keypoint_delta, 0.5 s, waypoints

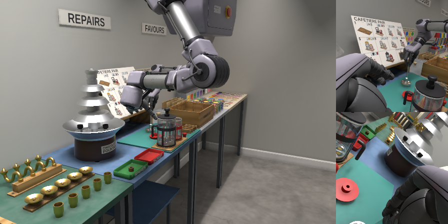R -97 362 1611, -10 99 -7, -51 -11 -86, 0, tips 15 40 123, 21 50 125, 5 54 125, -12 43 56, -28 40 51. L -84 271 1163, 48 68 55, 56 25 -79, 96, tips 15 10 124, 26 -103 125, 5 -104 125, -16 -104 121, -39 -101 104. Base. Camera 513, 0 23 97, 100 -1 0

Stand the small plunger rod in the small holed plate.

R500511500t500510496i500499499m500490494r500500500l500499500 L500500501500500499500500499t500500500i500498500m500500500r500500500l499500500 B500500500
